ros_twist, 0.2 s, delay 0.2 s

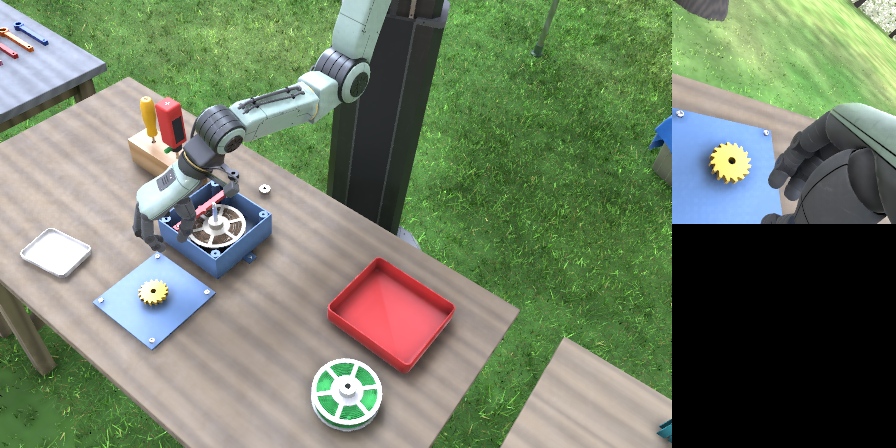R 594 -316 106, 1 0 -100, 59 -81 1, 24, tips 20 35 149, 31 78 150, 8 78 150, -13 48 79. Camera 1288 113 1021, -67 -10 -74, -22 97 7

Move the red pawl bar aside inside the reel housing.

twist: {linear: {x: -0.100, y: 0.016, z: 0.029}, angular: {x: -0.02, y: 0.00, z: -0.66}}
gripper: {position: 0.022}
thumb: {thumb_x: 0.000, thumb_y: -0.008, thumb_z: 0.003}
index: {index_x: 0.000, index_y: 0.000, index_z: 0.000}
middle: {middle_x: 0.000, middle_y: 0.005, middle_z: 0.003}
ring: {ring_x: 0.000, ring_y: 0.000, ring_z: 0.005}
